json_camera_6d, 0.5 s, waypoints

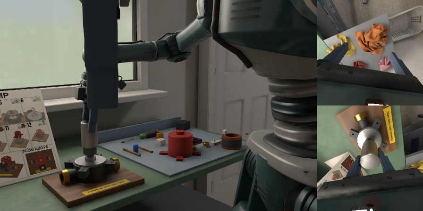R -205 61 921, -12 99 10, 50 15 -85, 46. L -47 -20 278, 0 99 17, 12 17 -98, 110. Base. Camera 393, 0 -99 -17
{"right": {"position": [-0.205, 0.061, 0.921], "rotation": [0.859, 0.051, 0.509, 0.497, 0.148, -0.855], "gripper": 0.046}, "left": {"position": [-0.047, -0.020, 0.278], "rotation": [0.992, -0.023, 0.120, 0.123, 0.170, -0.978], "gripper": 0.110}, "base": [0.000, 0.000, 0.000]}

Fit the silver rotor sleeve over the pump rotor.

{"right": {"position": [-0.205, 0.074, 0.923], "rotation": [0.859, 0.052, 0.509, 0.498, 0.148, -0.855], "gripper": 0.042}, "left": {"position": [-0.047, -0.020, 0.278], "rotation": [0.992, -0.023, 0.120, 0.123, 0.170, -0.978], "gripper": 0.110}, "base": [0.000, 0.000, 0.000]}
